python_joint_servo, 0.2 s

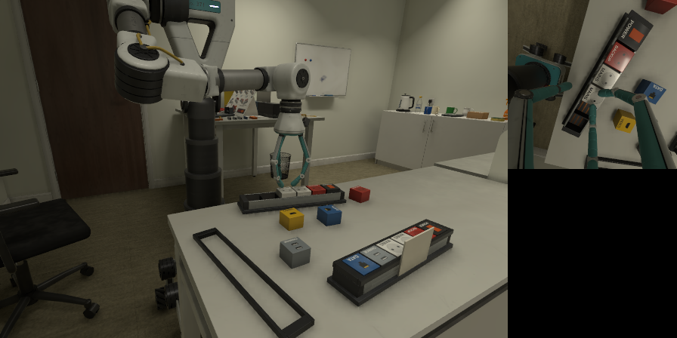R joints 56 7 -95 110 55 -94 114, 348 152 72, 0 0 -100, 98 -17 0, 49, tips 0 -53 199, 18 10 199, -17 11 200. Torso joints 428. Camera 964 -264 337, -85 43 -29, 44 90 2
arm.servo_j([0.985, 0.116, -1.662, 1.920, 0.959, -1.633, 1.989])
arm.gripper.move(0.049)
arm.move_thumb(0.000, -0.053, 0.199)
arm.move_index(0.018, 0.010, 0.199)
arm.move_middle(-0.017, 0.011, 0.200)
torso.move(0.428)

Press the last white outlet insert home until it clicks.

arm.servo_j([0.967, 0.116, -1.679, 1.895, 0.936, -1.610, 1.977])
arm.move_index(0.018, 0.010, 0.200)
